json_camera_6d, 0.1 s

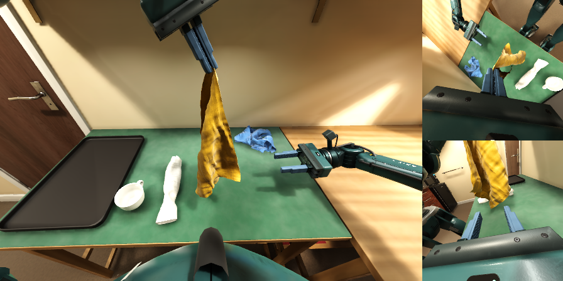R 230 72 477, -99 11 9, 0 -64 77, 50. L -4 -147 282, 46 68 58, -82 57 -1, 2. Base. Head 0 40. Camera 1311, 0 -77 -64
{"right": {"position": [0.230, 0.072, 0.477], "rotation": [-0.140, -0.763, -0.631, -0.004, -0.637, 0.771], "gripper": 0.050}, "left": {"position": [-0.004, -0.147, 0.282], "rotation": [0.335, 0.468, -0.818, -0.822, 0.570, -0.011], "gripper": 0.002}, "base": [0.000, 0.000, 0.000], "head": [0.000, 0.697]}

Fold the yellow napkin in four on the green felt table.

{"right": {"position": [0.230, 0.072, 0.477], "rotation": [-0.140, -0.763, -0.631, -0.004, -0.637, 0.771], "gripper": 0.050}, "left": {"position": [-0.004, -0.147, 0.281], "rotation": [0.335, 0.468, -0.818, -0.822, 0.569, -0.011], "gripper": 0.001}, "base": [0.000, 0.000, 0.000], "head": [0.000, 0.698]}
